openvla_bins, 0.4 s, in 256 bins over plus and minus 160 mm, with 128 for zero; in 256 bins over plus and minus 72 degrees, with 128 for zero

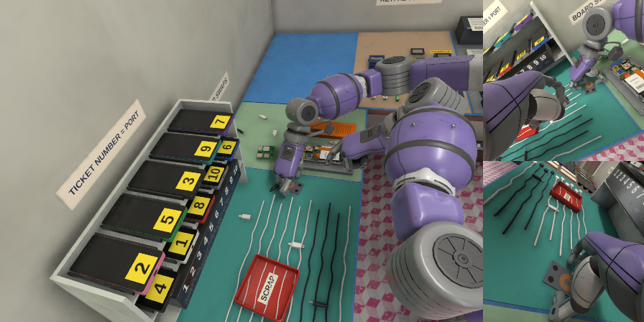R 150 73 901, 16 69 71, -53 66 -52, 33, tips 16 13 108, 16 79 108, 6 44 74, -10 40 66. L 260 19 693, 15 68 71, 96 8 -28, 0, tips 33 -78 94, 29 -110 121, 5 -40 64, -10 -37 59. Base. Camera 719, -15 -68 -71

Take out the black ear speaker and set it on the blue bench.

127 123 123 128 128 128 67 129 133 128 129 124 128 128 128 128 128 128 128 129 126 134 129 128 130 0 128 128 128 128 128 128 128 128 128 128 128 128 128 128 128
